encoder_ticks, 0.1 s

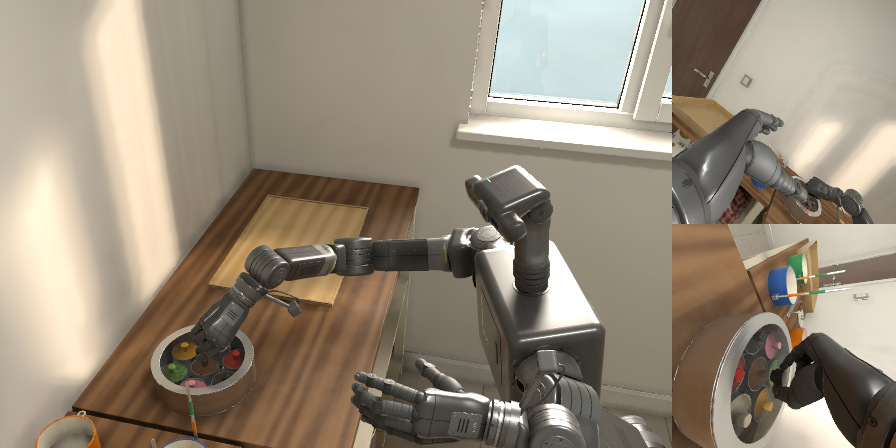R joints 84 21 -55 80 55 -64 -39, 694 -52 935, 61 -17 -77, 27 96 0, 13, tips 13 27 124, 15 65 126, 7 45 63, -10 43 56, -22 41 51. L joints 35 60 48 139 83 -76 95, 355 303 1217, 59 -80 -14, -79 -53 -29, 96, tips 15 12 123, 21 -106 124, 4 -106 125, -13 -107 122, -28 -104 102. Torso joints 180. Base. Camera 465 926 1858, -4 -84 -53, -100 4 1
3002,2284,1419,2954,2675,1318,1610,13,13,27,124,15,65,126,7,45,63,-10,43,56,-22,41,51,2443,2733,2594,3635,2988,1184,3124,96,15,12,123,21,-106,124,4,-106,125,-13,-107,122,-28,-104,102,180,0,0,2048

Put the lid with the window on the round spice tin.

3008,2283,1421,2954,2678,1312,1609,15,13,26,124,15,66,126,7,45,63,-10,43,55,-21,41,52,2444,2734,2595,3635,2989,1183,3124,96,15,12,123,21,-106,124,4,-106,125,-13,-107,122,-28,-104,102,180,0,0,2048
